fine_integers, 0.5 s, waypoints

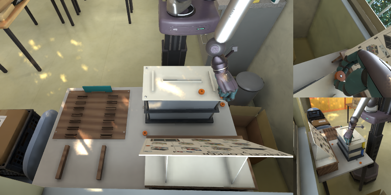R 414 188 256, 0 -2 -100, 82 57 -1, 19, tips 17 29 124, 24 62 125, 6 64 125, -10 42 57, -22 42 51. Base. Camera 887 -115 917, -57 -7 -82, -3 100 -6
41390,18838,25571,14476,27739,-217,1906,1696,2864,12415,2414,6190,12496,639,6350,12473,-1005,4164,5665,-2193,4169,5134,0,0,0

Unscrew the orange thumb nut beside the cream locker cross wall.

41466,18828,25641,-4191,31164,38,428,1426,4821,11806,2312,5574,12293,596,5637,12169,-1063,4210,5622,-2171,4205,5087,2,-13,-4
